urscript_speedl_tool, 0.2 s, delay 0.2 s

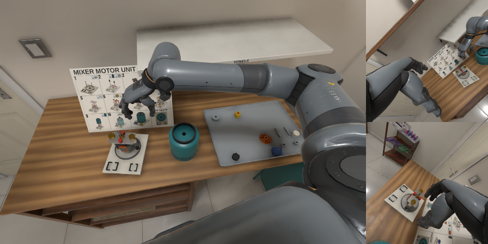R -147 443 364, 0 100 1, -100 0 -4, 59, tips 17 9 124, 27 84 125, 6 85 125, -13 41 66. L -423 106 137, -1 100 0, -1 0 -100, 96, tips 17 13 122, 29 -106 123, 6 -107 125, -18 -107 121. Base. Head -20 54. Camera 1591, 0 80 59, 100 0 0

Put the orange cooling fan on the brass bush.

speedl(in_tool([-0.005, -0.225, 0.043, -0.03, -0.03, -0.19]), a=5) # right
rq_move(95) # right
set_thumb([0.000, 0.000, 0.000]) # right
set_index([0.000, 0.000, 0.000]) # right
set_middle([0.000, 0.000, 0.000]) # right
set_ring([0.000, 0.000, 0.000]) # right
speedl(in_tool([0.000, 0.000, 0.000, 0.00, 0.00, 0.00]), a=5) # left
rq_move(0) # left
set_thumb([0.000, 0.000, 0.000]) # left
set_index([0.000, 0.000, 0.000]) # left
set_middle([0.000, 0.000, 0.000]) # left
set_ring([0.000, 0.000, 0.000]) # left
set_base([0.000, 0.000, 0.00])
set_head([0.00, 0.00])
